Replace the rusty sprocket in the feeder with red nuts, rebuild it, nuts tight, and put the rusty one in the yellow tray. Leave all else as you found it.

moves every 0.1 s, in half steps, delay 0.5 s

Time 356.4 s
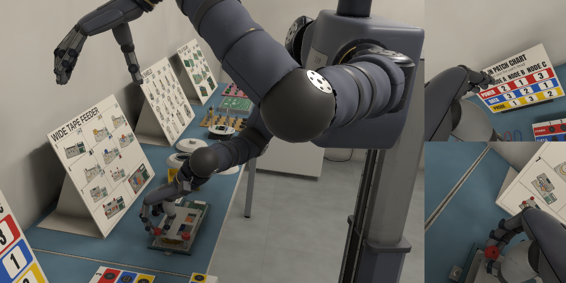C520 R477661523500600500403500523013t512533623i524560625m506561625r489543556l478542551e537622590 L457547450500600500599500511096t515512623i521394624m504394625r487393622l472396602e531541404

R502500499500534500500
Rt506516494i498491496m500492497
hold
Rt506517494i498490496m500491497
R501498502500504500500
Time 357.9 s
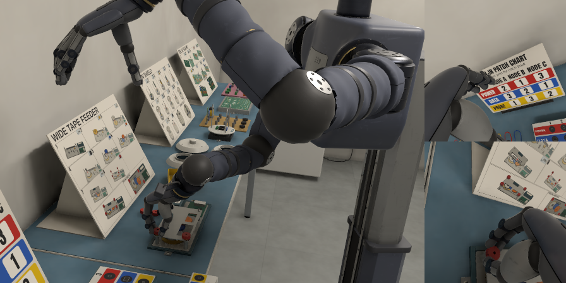C520 R476661523500600500422500563012t516533623i523558624m506562625r489543556l478542551e540623575 L457547450500600500599500511096t515512623i521394624m504394625r487393622l472396602e531541404

R503494503500498500500t500497500i499503500m500503500e494498508
R501488504500486500500t500496500i499503500m500504500
R500480506500470500500i500502500
R497474520500444500500
R493476541500420500500t499498500i500503500r500498503l501498503e486488625
R488486574498404501500i500503500r501497504l500499503e484466671
R486496598498394499500t499498501r500498506l501498506e489438694
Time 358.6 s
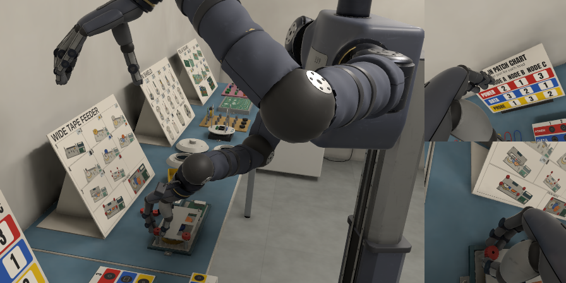C520 R477660523500600500421500561019t516530624i524563625m506566625r489543556l478542551e539623577 L457547450500600500599500511096t515512623i521394624m504394625r487393622l472396602e531541404

R487498608499392498500i500502501l500499503e488406693
R486498606498396501500r500500502l501498504e484382671
R488502589498410501500i500501500r500500502l501499503
R490510567498428499500r500500502e477402579
R491514555498436499500r500500502
